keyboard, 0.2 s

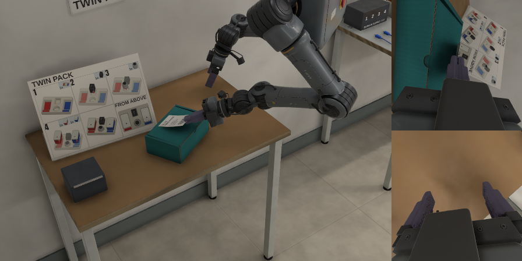R 9 1118 1786, -37 93 3, 11 1 99, 94. L -77 1084 1453, -94 35 4, -34 -92 19, 0. Base. Camera 1203, -3 62 79, 100 5 0

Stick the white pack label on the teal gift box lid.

L> f6 k2 l4 x1
